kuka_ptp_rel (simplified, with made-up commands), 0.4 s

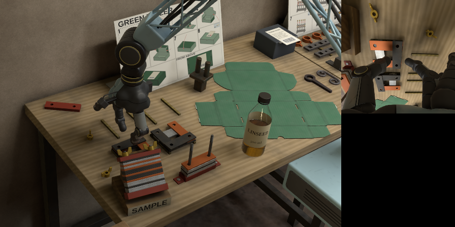R joints -35 38 4 103 -6 38 42, 597 406 66, 3 0 -100, 100 1 3, 37, tips 0 -32 176, 30 124 157, 0 28 178, -30 123 158. Torso joints 511. Base. Camera -395 1070 1030, 62 -51 -60, -58 -81 8

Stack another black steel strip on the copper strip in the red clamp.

PTP_REL {A1 -0.32, A2 1.32, A3 -0.16, A4 0.56, A5 -0.32, A6 -2.34, A7 0.03}
GRIP(36.5)
